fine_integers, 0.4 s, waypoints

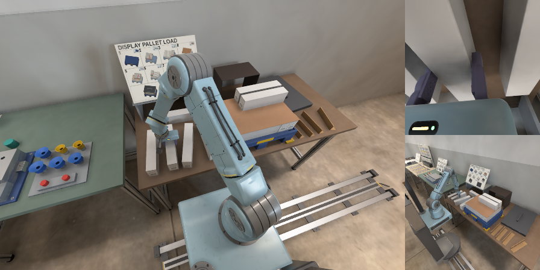R 506 223 76, 0 0 -100, 7 100 0, 49. Base. Camera 12 164 771, 57 -17 -80, -29 -96 0
50607,22278,7591,-1131,-31366,-73,4857,0,0,0

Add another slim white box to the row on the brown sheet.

49634,19952,17097,-2082,-31340,-71,4065,1,5,1
